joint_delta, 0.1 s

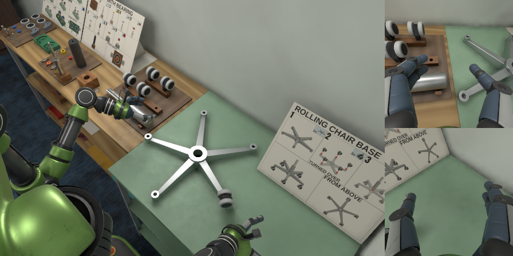R joints 41 -17 138 44 -74 72, 450 -434 144, 64 -51 -57, -62 -79 0, 126, tips 0 -75 146, 12 74 147, -12 74 147. L joints 19 -4 121 62 -88 54, 571 222 126, 83 -16 -53, -18 -98 2, 80, tips 0 49 145, 12 -48 146, -12 -48 147. Torso joints 514. Base. Camera 107 -479 1033, 45 43 -78, 68 -73 -1

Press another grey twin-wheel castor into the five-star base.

Ri500500500m500500500 L567546465499468508501t500500500i500499500m500500500 B500500500
